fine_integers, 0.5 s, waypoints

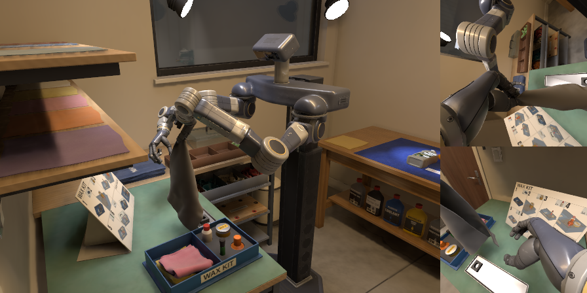R 503 -212 1052, -9 64 -76, 99 14 0, 44, tips 15 17 124, 24 76 126, 6 77 125, -10 41 66, -22 40 59. L 508 -20 1199, 29 -44 -85, 74 66 -9, 0, tips 16 -39 126, 23 -51 126, 7 -49 127, -10 -43 56, -22 -41 51. Base. Camera 955 988 1576, -49 -80 -35, -85 53 -3
50329,-21197,105171,-16647,-19212,-6066,4437,1494,1705,12436,2395,7622,12557,643,7661,12521,-990,4072,6585,-2152,3957,5941,50816,-2008,119893,10538,24314,-4158,0,1554,-3933,12568,2343,-5138,12594,681,-4906,12661,-963,-4272,5593,-2184,-4148,5066,0,0,0

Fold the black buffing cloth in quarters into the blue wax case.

50320,-21186,105222,-16644,-19216,-6065,4411,1481,1727,12434,2397,7602,12554,615,7737,12499,-991,4070,6594,-2132,3959,5949,50369,-1720,120164,13643,22133,-4494,0,1652,-5877,11883,2128,-4300,12275,521,-3899,12121,-973,-4293,5586,-2151,-4150,5059,30,-14,7
